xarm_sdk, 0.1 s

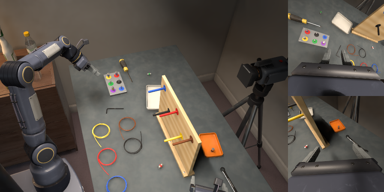R 649 -178 139, 47 65 -60, 81 -59 0, 110. L 390 515 210, 60 -23 -76, 3 -95 30, 34. Base. Camera 244 -472 1123, 26 61 -75, 93 -37 2
right.set_servo_cartesian([649.3, -177.8, 138.8, 179.8, -53.0, 54.2])
right.set_gripper_position(848)
left.set_servo_cartesian([390.3, 514.9, 210.4, 158.3, -34.6, 14.4])
left.set_gripper_position(262)
base.move(0.0, 0.0, 0.0)

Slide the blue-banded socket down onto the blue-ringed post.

right.set_servo_cartesian([610.8, -176.8, 149.3, 180.4, -52.3, 53.7])
left.set_servo_cartesian([405.3, 544.4, 191.6, 164.8, -28.7, 16.0])
base.move(0.0, -0.1, 0.0)
